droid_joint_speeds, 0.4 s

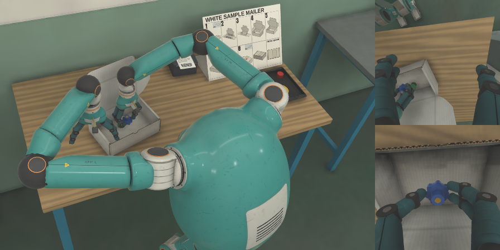R joints 118 22 -100 80 -73 68 168, 467 74 885, 1 0 -100, 2 100 0, 35, tips 0 -27 145, 12 23 146, -12 25 147. L joints 82 90 -47 129 -73 97 128, 355 278 1021, -1 0 -100, 41 91 0, 126, tips 0 76 146, 12 -74 147, -12 -74 147. Torso joints 452. Base. Camera -476 669 2123, 47 -47 -75, -62 -78 10

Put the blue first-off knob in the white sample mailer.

[-0.21, -0.15, -0.11, -0.16, -0.14, -0.16, -0.01, 0.84, 0.000, -0.006, 0.002, 0.000, 0.001, 0.002, 0.000, 0.004, 0.001, 0.00, 0.00, 0.00, 0.00, 0.00, 0.00, 0.00, 0.00, 0.000, 0.000, 0.000, 0.000, 0.000, 0.000, 0.000, 0.000, 0.000, 0.000, 0.000, 0.000, 0.000]
